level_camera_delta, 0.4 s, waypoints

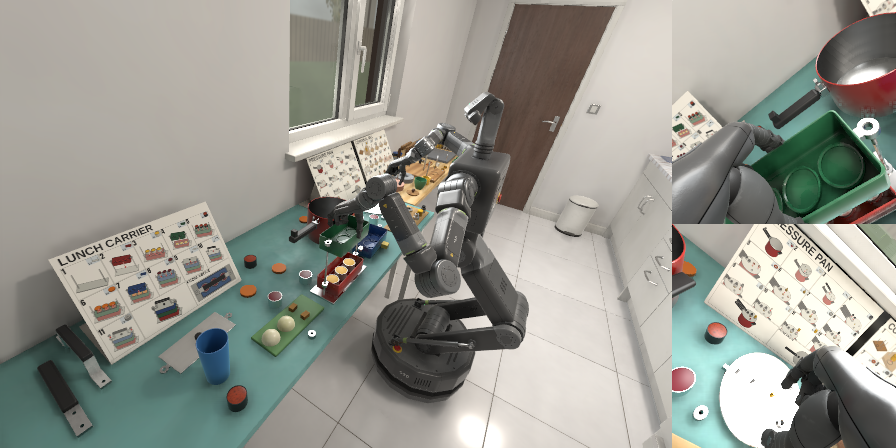R 338 570 1411, -1 100 0, -83 -1 55, 32, tips 15 14 125, 15 79 125, 6 44 74, -10 40 66, -21 40 59. L 81 543 874, 0 100 0, 84 0 -54, 85, tips 15 1 124, 23 -100 126, 6 -97 126, -10 -43 56, -22 -42 51. Base. Camera 764, 4 51 86, 100 -9 0

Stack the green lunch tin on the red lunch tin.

R500500500500500500499t500500500i500499500m500500500r500500500l500500500 L500512500500500500485t502454495i499519503m500527497r500500500l500500500 B500500500
